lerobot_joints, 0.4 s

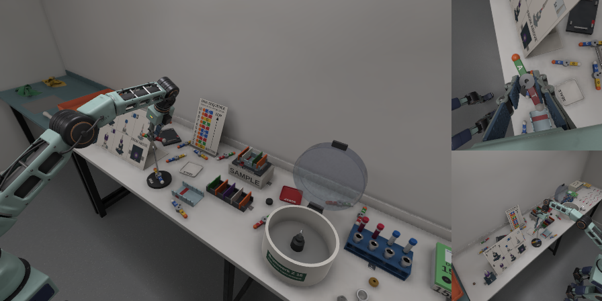R joints 10 56 -2 39 29 85 -92, 714 -1 1088, 9 45 -89, 98 -21 0, 28. Torso joints 389. Base. Camera -31 -660 1687, 75 31 -58, 39 -92 2
{"j1.pos": 10.1, "j2.pos": 56.4, "j3.pos": -2.2, "j4.pos": 38.8, "j5.pos": 29.1, "j6.pos": 85.2, "j7.pos": -91.9, "grip.pos": 21, "t1.pos": 389.0, "forward.pos": 0.0, "left.pos": 0.0, "turn_left.pos": 0.0}

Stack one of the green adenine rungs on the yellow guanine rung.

{"j1.pos": 10.3, "j2.pos": 53.4, "j3.pos": -2.1, "j4.pos": 45.7, "j5.pos": 29.1, "j6.pos": 81.9, "j7.pos": -93.9, "grip.pos": 14, "t1.pos": 388.9, "forward.pos": 0.0, "left.pos": 0.0, "turn_left.pos": 0.0}
